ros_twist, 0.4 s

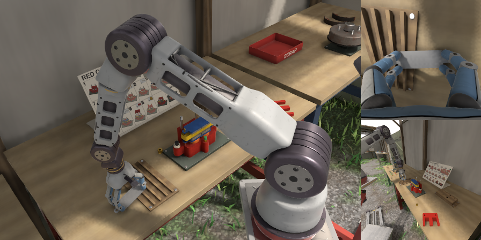R 646 -238 847, -12 -10 -99, 64 75 -16, 84, tips 18 -50 147, 18 51 147, -18 50 147, -18 -52 147. Base. Camera 420 529 1752, 4 -79 -61, -100 -1 -5

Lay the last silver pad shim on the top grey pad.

twist: {linear: {x: -0.017, y: -0.018, z: 0.066}, angular: {x: 0.01, y: -0.01, z: -0.01}}
gripper: {position: 0.069}
thumb: {thumb_x: 0.000, thumb_y: 0.011, thumb_z: -0.002}
index: {index_x: 0.000, index_y: -0.017, index_z: -0.003}
middle: {middle_x: 0.000, middle_y: -0.015, middle_z: -0.003}
ring: {ring_x: 0.000, ring_y: 0.015, ring_z: -0.003}
cmd_vel: {linear: {x: 0.000, y: 0.000}, angular: {z: 0.000}}
